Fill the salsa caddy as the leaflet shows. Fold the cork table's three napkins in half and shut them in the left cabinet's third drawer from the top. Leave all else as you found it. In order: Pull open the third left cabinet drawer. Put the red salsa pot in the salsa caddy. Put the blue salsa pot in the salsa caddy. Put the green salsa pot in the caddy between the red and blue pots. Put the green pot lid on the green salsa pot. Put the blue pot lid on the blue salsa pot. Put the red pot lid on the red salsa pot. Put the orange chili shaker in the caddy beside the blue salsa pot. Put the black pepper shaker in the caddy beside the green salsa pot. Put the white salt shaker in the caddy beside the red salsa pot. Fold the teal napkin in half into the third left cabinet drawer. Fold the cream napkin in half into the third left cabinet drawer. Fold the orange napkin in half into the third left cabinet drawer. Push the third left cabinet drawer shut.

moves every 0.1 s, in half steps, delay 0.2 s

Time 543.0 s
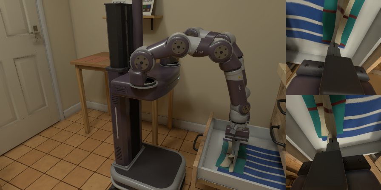C522 R608654434500599485590494456002e577535448 L628654475505600497410506544002e601533496

R518520491 L520520490498500496500
R520520490499500494500 L518520491497500495500
R517522490 L518522491497502495500
R518522491497500495500 L518522491497502495500
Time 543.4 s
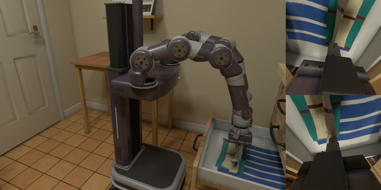C522 R613659432502599484590491456002e578542447 L632660473508600496410509543002e602541496

R518520491497500495500 L518520491497500495500
R518520491497500495500 L518520491
R518520491497500495500 L518520491498500496500
R518520491 L518518491497500495500
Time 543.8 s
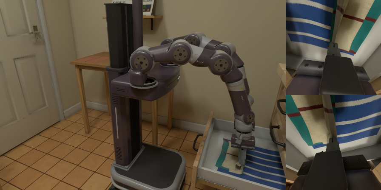C522 R616663430505598483589488456002e578547446 L636664471511599494411512544002e603546496

R514514493498500496500 L514514493
R509510496 L509510496
R505504497 L504504498499500498500
hold
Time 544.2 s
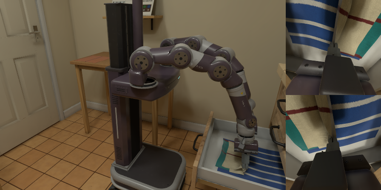C522 R620668428507598482589485457002e578553446 L639668469513599493411515544002e603552496

hold
hold
R504498498498500496500 L504498498499500498500
R507498497 L507500497498500496500
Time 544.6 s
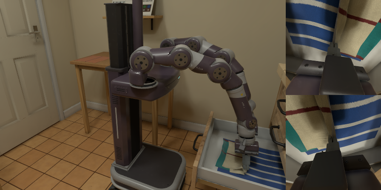C522 R621669428508598482589485457002e578554446 L640669469514599493411516543002e603553496

R513498494497502495500 L513500494497500495500
R514498493497500493500 L516500492497500493500
R516498492496500491500 L518498491496500491500
R518498491496500491500 L516498492496500491500
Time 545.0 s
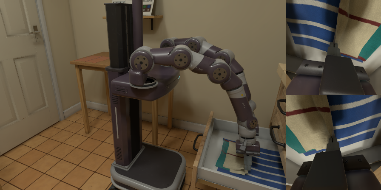C522 R623669427511597480588481456002e578555446 L642669468516598492412518543002e603554496

R516500492496500491500 L516498492496500491500
R514500493497500493500 L516500492496500491500
R513498494497500495500 L513500494
R509498496497500495500 L509500496498500496500
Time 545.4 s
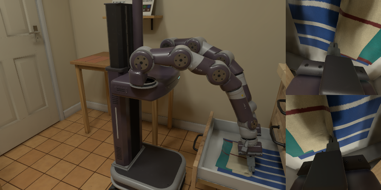C522 R626669425517596478587475457002e577556446 L646670466522597489413525542002e603555497

hold
hold
hold
R502502499 L502500499498500496500
